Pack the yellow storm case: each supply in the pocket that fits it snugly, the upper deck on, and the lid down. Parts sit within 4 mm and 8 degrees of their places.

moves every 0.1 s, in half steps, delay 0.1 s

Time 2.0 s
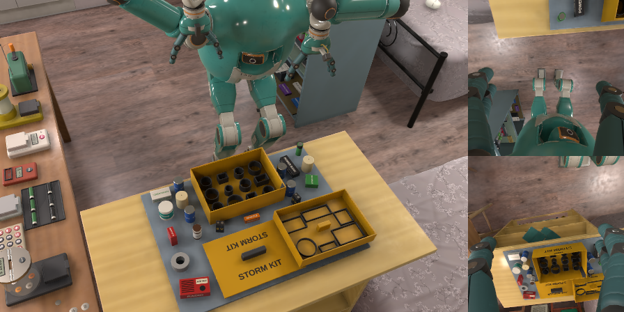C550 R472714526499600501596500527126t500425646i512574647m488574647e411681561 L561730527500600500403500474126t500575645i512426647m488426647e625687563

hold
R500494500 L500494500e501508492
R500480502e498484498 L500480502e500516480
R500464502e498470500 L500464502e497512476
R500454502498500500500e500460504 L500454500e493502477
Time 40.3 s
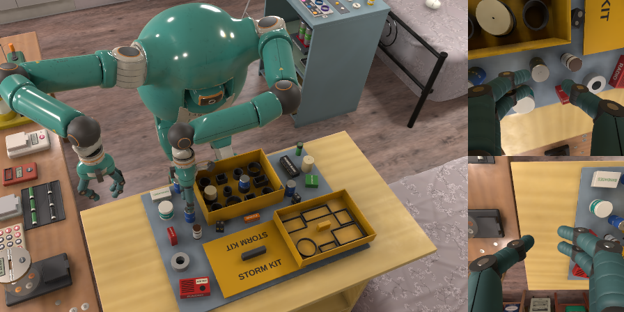C550 R417745419501600499590500543029t500476646i512523646m488523646e358692465 L469772432504598480519480404039t500529646i512472647m488472647e535707473

hold
L500518500t500499500m500501500
L500536500t500495499i500503499m500504499
L500542500t500498500i500502500m500502500
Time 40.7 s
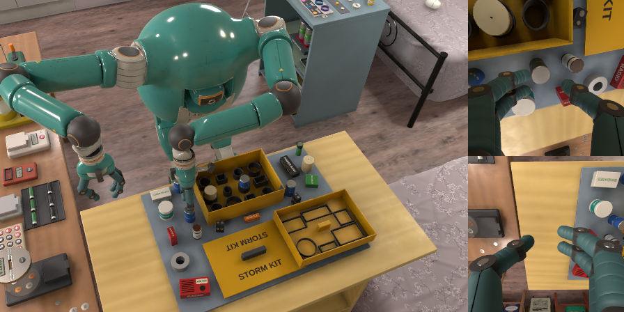C550 R417745419501600499590499543029t500476646i512523646m488523646e358692465 L469776432504598480519480404037t500527645i512473646m488473647e535709473

L500540500t500495499i500504500m500505499
L500534500t500501500i500500501m500501500
L500526500m500499500
L500514500i500499500
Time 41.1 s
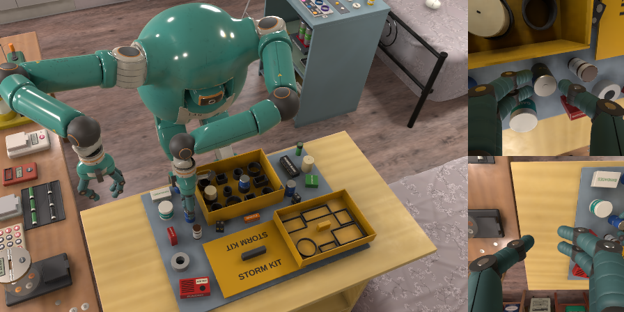C550 R417745419501600499590499543029t500476646i512523646m488523646e358692465 L469783432504598480519480404032t500525645i512475647m488476646e535713473

Lm500499500
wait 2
Lt500496500i500505500m500505500
hold
Lt500496500i500505500m500505500
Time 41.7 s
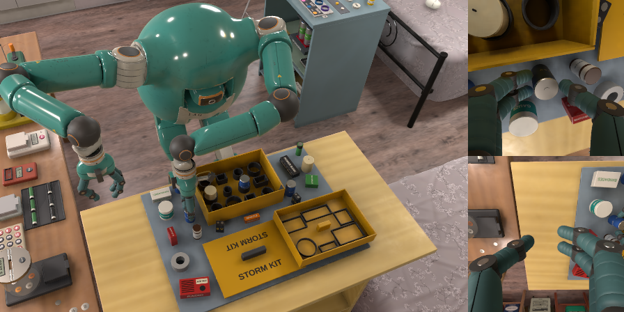C550 R417745419501600499591499543029t500476646i512523646m488523646e358692465 L469784432504598480519480404031t500525645i512476647m488477647e535714473

Lt500496500i500505500m500505500
Lt500501500i500505500m500505500
Li500505500m500500499
Lt500495499i500502499m500503499
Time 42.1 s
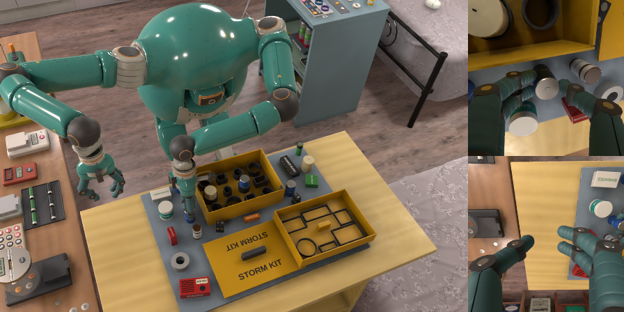C550 R417745419501600499590499543029t500476646i512523646m488523646e358692465 L469784432504598480519480404026t500524646i512481647m488480647e535714473

Lt500487497i500505498m500506498
Lt500483495i500508497m500510497
Lt500488496i500507497m500509497
Lt500489496i500509497m500510497
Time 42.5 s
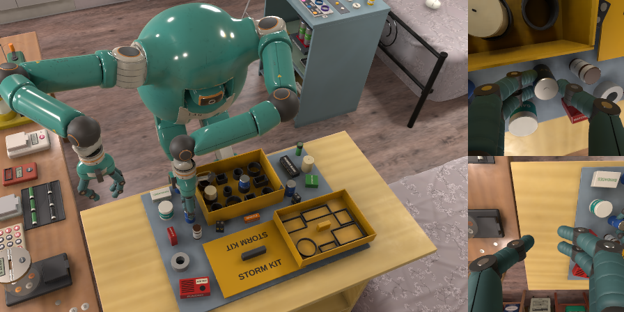C550 R417745418501600499590499543029t500476646i512523646m488523646e358692465 L469784432504598480519480404023t500521645i512481647m488480646e535714473

L500500500t500489496m500511497
L500488500
L500472500t500488496i500510497
L500446500500508500500t500487495m500512496
L504420502500524500500i500511496
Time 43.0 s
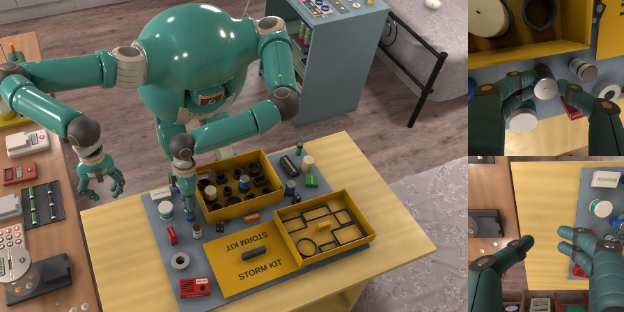C550 R417745418501600499590499543029t500476646i512523646m488523646e358692465 L469780432503598480519480404022t500521645i512481647m488481647e536710473

L516408504500534500500t500485495i500512496m500513496
L531412508503536499500t500485494m500514495
L553432513503536499500
L572462519500536500500
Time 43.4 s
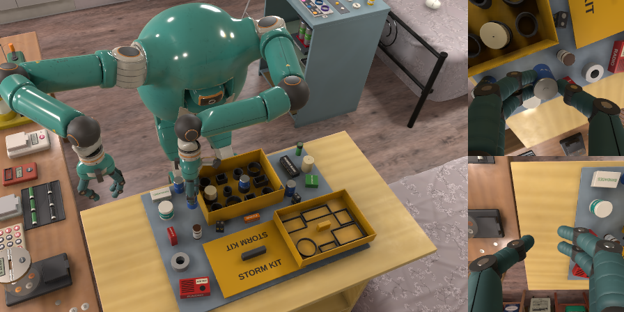C550 R417745418501600499590499543029t500476646i512523646m488523646e358692465 L473763433500598480498480402022t500520645i512481647m488481647e542702474

L571506521500536500500
L556550516500536500500
L535568510500536500500
L516560504499536502500e526534506
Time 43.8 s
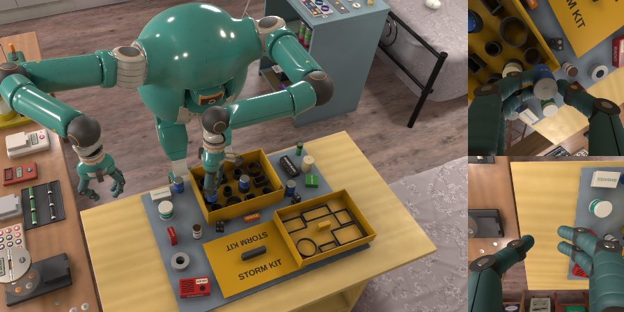C550 R417745419501600499590499543029t500476646i512523646m488523646e358692465 L487764437494598481471480407022t500520645i512481647m488481647e559704478

L504538502499528502500e512520503
L502516501e506504502
hold
L500498500500500500500
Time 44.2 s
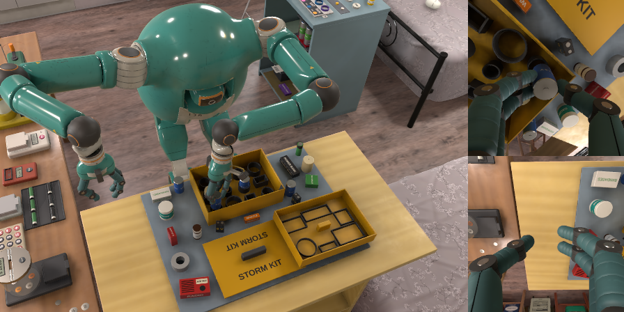C550 R417745418501600499591499543029t500476646i512523646m488523646e358693465 L489773437489598482453479414022t500520645i512481647m488481647e563709479

hold
hold
L501508498505500498500
L501516498512500496500
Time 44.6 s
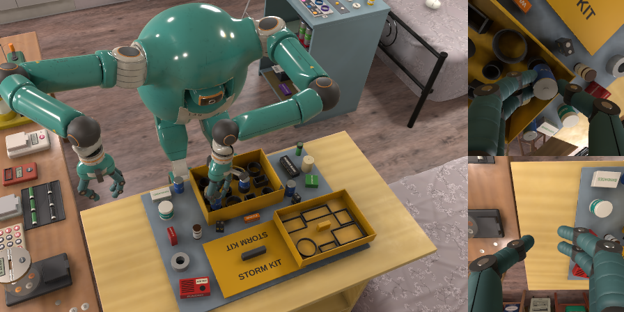C550 R417745418501600499590499543029t500476646i512523646m488523646e358692465 L489773437489598482453479414022t500520645i512481647m488481647e563709479

L501520498
L500518500
L500520500
L499522502
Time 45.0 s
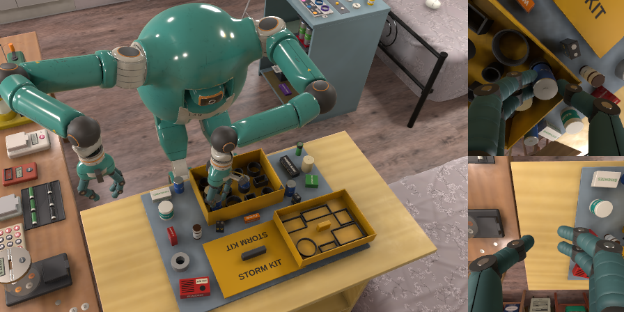C550 R417745418501600499590499543029t500476646i512523646m488523646e358692465 L489777437491599487453485413022t500520645i512481647m488481647e561711478

L500522500
L500520500
L500518500
L500516500
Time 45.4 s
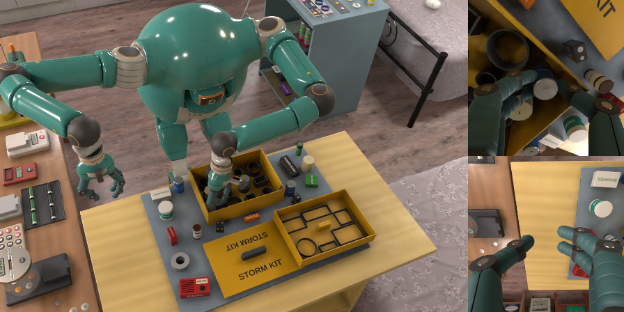C550 R417745418501600499590499543029t500476646i512523646m488523646e358692465 L489782437491599487453484413022t500520645i512481647m488481647e561714478

L499512502
hold
hold
Rt500503499i500498500m500498500 L500506500t500493498i500506498m500507498
Rt500511497i500492498m500492498 L502500501t500500501i500500501m500500501
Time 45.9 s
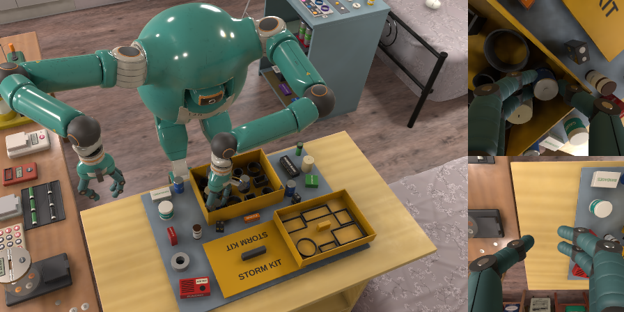C550 R417745419501600499590499543029t500476646i512523646m488523646e358692465 L489783437491599487453484413022t500520645i512482646m488481646e561714478

Rt500504499i500497500m500497500 L501500503t500501500i500498500m500499500
R504500502t500511497i500491498m500491498 L500498504t500502500i500497500m500497500
R524504505498498499500t500496502i500502501m500502501 L503478503503500499500t500502499
R547508511 L508456506i500498500
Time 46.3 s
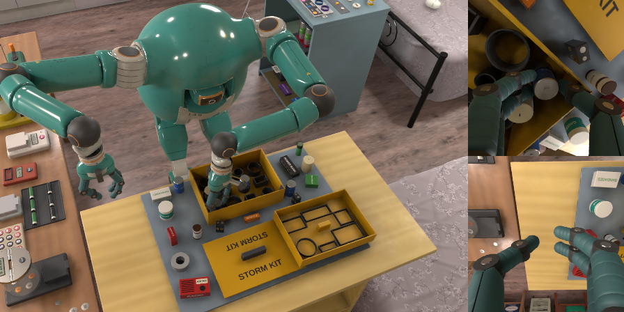C550 R417745419501600499591499543016t500484644i512517646m488517646e358692465 L489782437491599487453484413026t500523645i512480647m488479647e561714478

R574514515498496499500 L537450520503500499500
R596518520e547488448 L570454535i500498500m500498500
R606518522498498499500t500499500 L586460544503500499500t500501501i500498500
R606516522498496499500 L587464546
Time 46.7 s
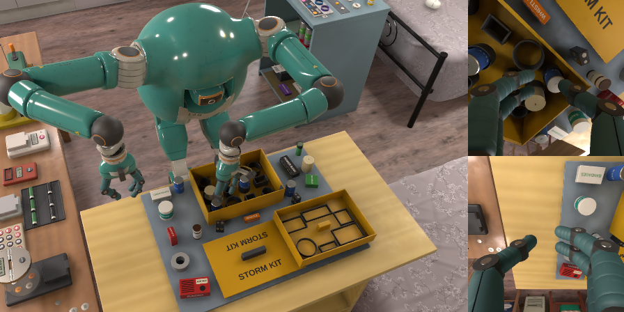C550 R435749422501600498589500545023t500479646i512519646m488519646e369690454 L500771443492599489453486413030t500524645i512477647m488477647e574707485

R603520523499496497500 L585468546503502497500
R603520523e578494446 L588468545505500498500
R605520524499498497500e588492450 L589470547505500498500
R605518524499496497500e590496455 L589472547
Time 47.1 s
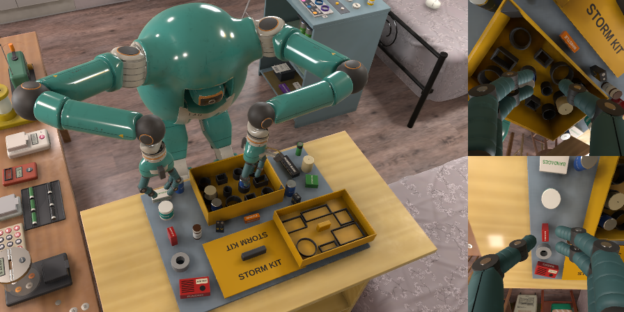C550 R458753427502600497588500547024t500479646i512520646m488520646e386689441 L519764453493599491452489413032t500525646i512476647m488476647e589703499

R603520523499496497500e594498461 L588472545503500499500
R604520521498496499500 L589472547503500497500
R604520521498496499500 L589472547503500497500e545478585
R603520523 L589474547505500498500e541478590
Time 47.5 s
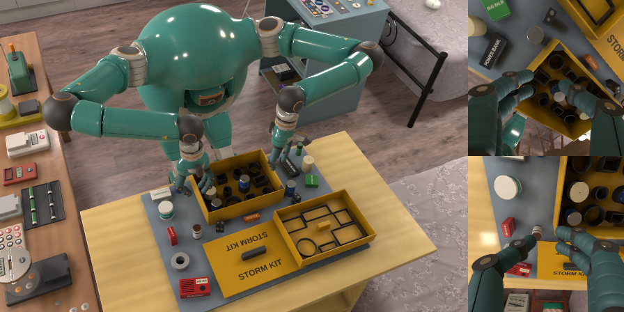C550 R481757432502600496587500549024t500479646i512520646m488520646e409689433 L539758463495600492452491413032t500525646i512476647m488476647e602699518

R603522523499498497500 L589474545
R604522521497496497500 L589474545503500497500
R604522521 L589474547
R603522523498496499500e602514509 L589476547503500499500
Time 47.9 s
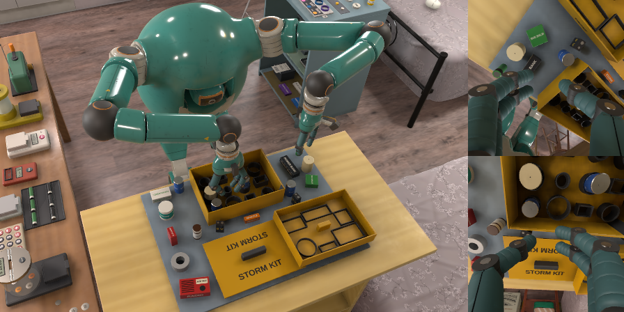C550 R501762436503600495586500551024t500479646i512520646m488520646e426692431 L556753472496600494452493413032t500525646i512476647m488476647e607696533

R603522523498496499500e605510519 L589476547503500497500
R604522521497496497500 L591476548503500497500
R602524520 L591478548503500499500
R601526522496498498500 L589478547503500497500
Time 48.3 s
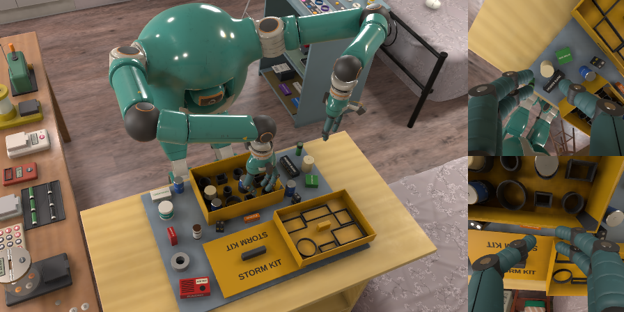C550 R527767442504600494585500553024t500479646i512520646m488520646e455697437 L579747484497600496452495412032t500525646i512476647m488476647e609694557

R595526522496496498500 L589480545503500497500
R586526518e577526545 L589482547
R566524514499498497500e559518540 L587482546503500497500
R546522510497496497500e542518528 L581486544
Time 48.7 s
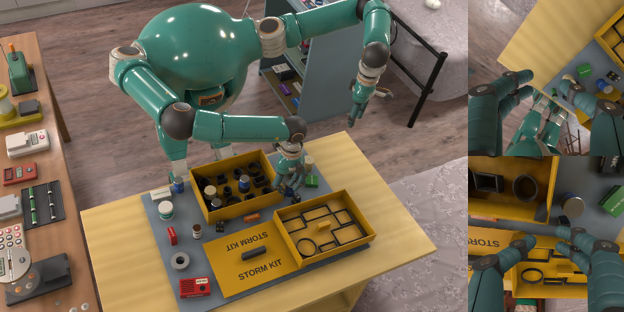C550 R546772446504600492584500555024t500479646i512520646m488520646e469702444 L596743493498600498452497412032t500525646i512476647m488476647e607692568

R522514505 L564496533503500497500
R506506500 L545504523
L521502511
hold
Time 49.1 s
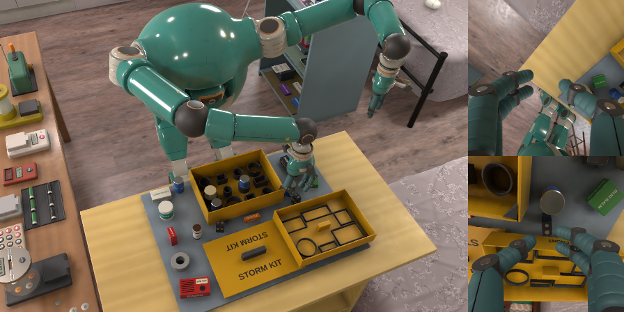C550 R552776447506599491583500556024t500479646i512520646m488520646e475705448 L611742500500600500452500412032t500525646i512476647m488476647e605692575

L500500500
hold
R500502500
R501514503
R503528503502502501500
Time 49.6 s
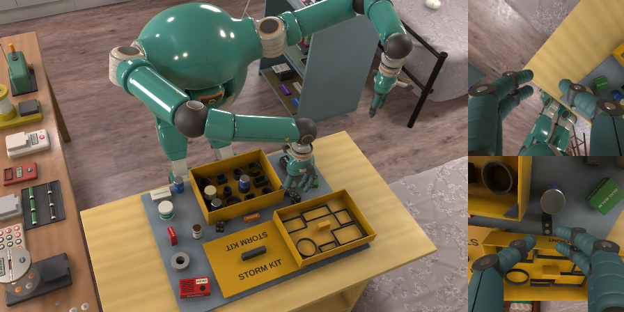C550 R552777447506599491583500556024t500479646i512520646m488520646e475706448 L612742501500600500452500412032t500525646i512476647m488476647e605692575

R501536503
R499536502
R499530502
R500520500
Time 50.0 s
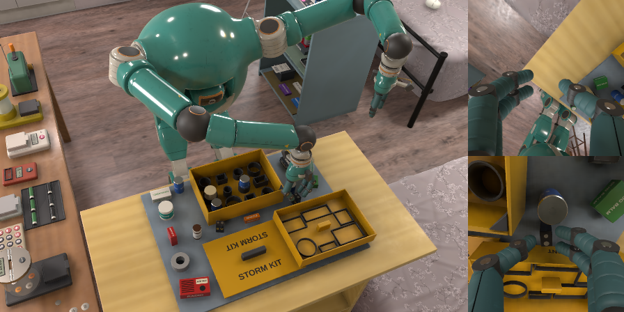C550 R552784448505600492583500556024t500479646i512520646m488520646e476709448 L612742501500600500452500412032t500525646i512476647m488476647e605692575

R501510498
R500504500
hold
hold
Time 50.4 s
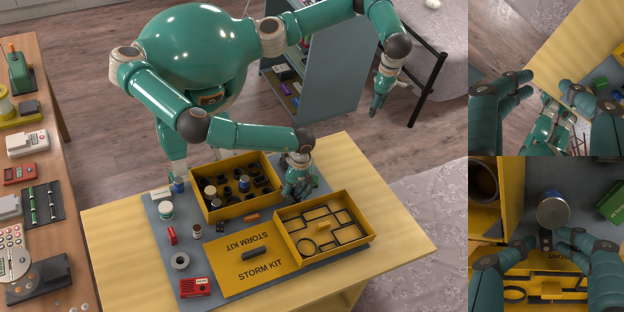C550 R552786448506600492583500556024t500479646i512520646m488520646e476711448 L612742501500600500452500412032t500525646i512476647m488476647e605692575

Rt500505500i500496500m500496500
Ri500495500m500495500
Rt500505500i500495500m500495500
Rt500505500i500495500m500495500
Rt500503500i500495500m500495500
